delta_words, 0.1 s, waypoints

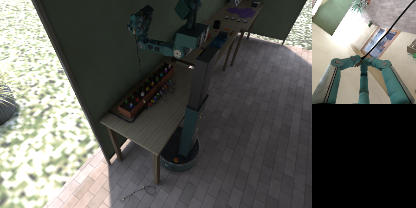R -130 514 1092, -3 21 -98, 99 14 0, 4, tips 0 -19 153, 4 2 148, -7 4 149. Base. Camera 2154, -1 73 68, 100 1 0

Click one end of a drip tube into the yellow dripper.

R right 47 down 75 near 74 ccw 15 tipright 6 open 33t500539473i469482467m532482466 B500500500
